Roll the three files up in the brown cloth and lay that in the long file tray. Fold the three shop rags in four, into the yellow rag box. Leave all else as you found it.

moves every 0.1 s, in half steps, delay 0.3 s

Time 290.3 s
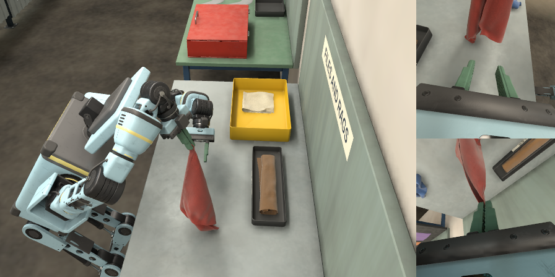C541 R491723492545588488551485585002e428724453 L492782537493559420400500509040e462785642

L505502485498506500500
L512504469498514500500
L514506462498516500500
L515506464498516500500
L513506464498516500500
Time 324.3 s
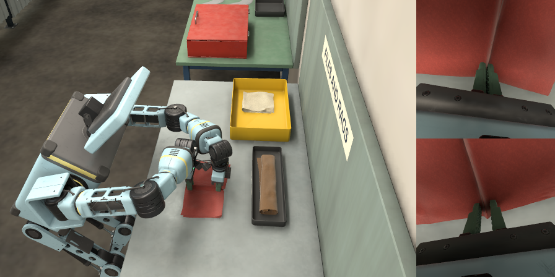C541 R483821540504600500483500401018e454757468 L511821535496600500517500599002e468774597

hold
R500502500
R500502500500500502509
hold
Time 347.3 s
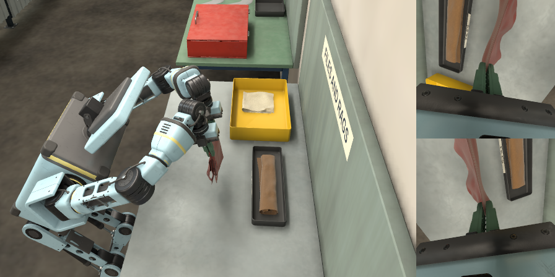C541 R506761523528596504596473490004e446740466 L508761552527596491404527507003e458739618

hold
B501503500
B503507500
B504510500
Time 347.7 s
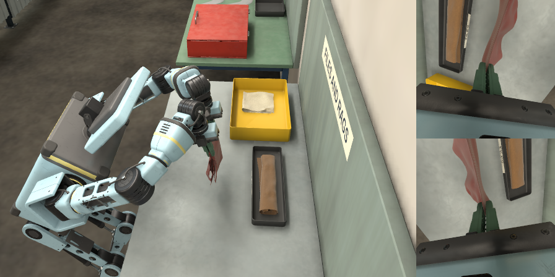C541 R506760523528596504596472490004e446740466 L508760551527596491404527507003e458739618

B505513500
B506516499
B508519499
B508521500
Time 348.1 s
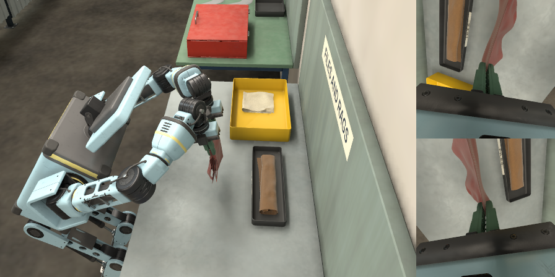C541 R507761526528596504596472490004e448740470 L510761555527596491404527507003e460739622

B509523500
B510526499
B511529499
B512531499
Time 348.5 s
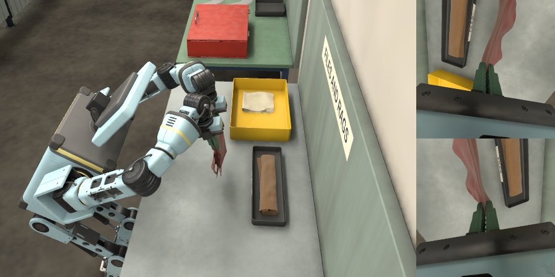C541 R511761534528596504596472490004e452740479 L514761563526596491404527507003e465739631

B513533500
B514534500
B514535499
B514536499
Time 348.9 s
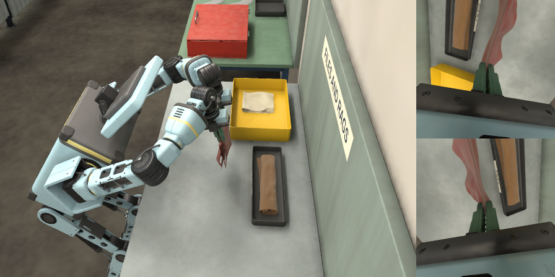C541 R517760547528596504596472489004e458740492 L520760575527596491404527507003e471739643

B514537499
B515539499
B515539499
B515538499
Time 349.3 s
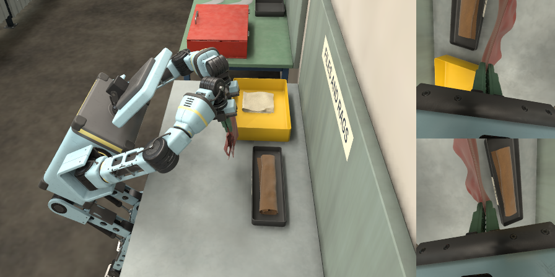C541 R525760561528596504596472489004e466740507 L527761590526596491404527507003e479739659

B515538499
B515538499
B515538499
B514536500
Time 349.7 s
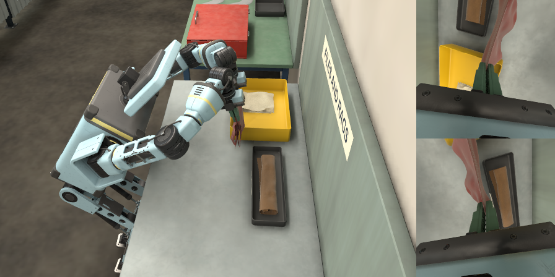C541 R533761578528596504595472489004e474740523 L536761606526596490404527508003e488739675

B513535500
B513534499
B513532499
B512530499
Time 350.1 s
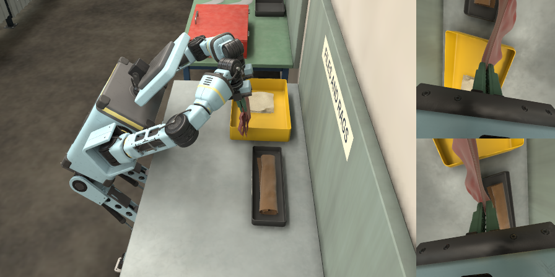C541 R541761593528596504595472489004e482740539 L544761622526596490404527508003e495739690

B511528499
B510526500
B509524500
B508521499
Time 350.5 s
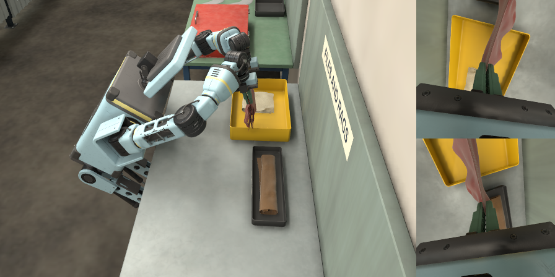C541 R548761606528596504595472488004e488740551 L551761634526596490404527508003e502739703

B507518499
B506515500
B505512500
B504509500
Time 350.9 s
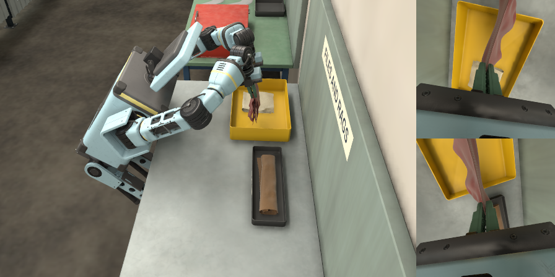C541 R553761616528596504595472488004e492740561 L556761644526596490404527508003e507739712

B502506500
hold
hold
hold
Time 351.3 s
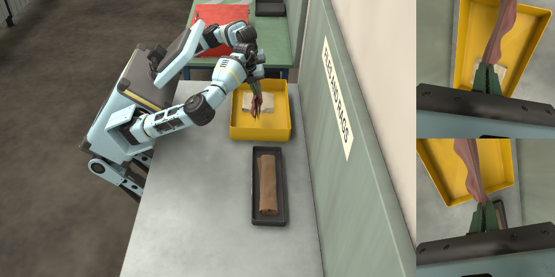C541 R555761620528596504595472488004e495740565 L558761649526596490404527508003e509739716

hold
hold
hold
hold
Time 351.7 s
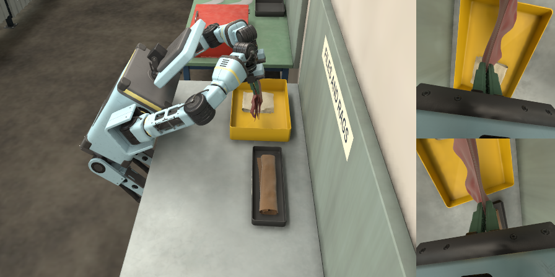C541 R555760620528596504595472488004e494740565 L558761649526596490404527508003e509739716

L500500500
R500500500
hold
hold
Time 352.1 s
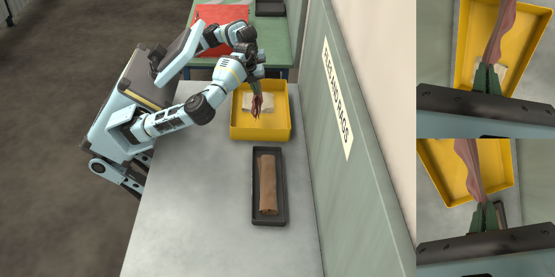C541 R555760621528596504595472488004e495740565 L558761649526596490404527508003e509739716

hold
hold
hold
hold
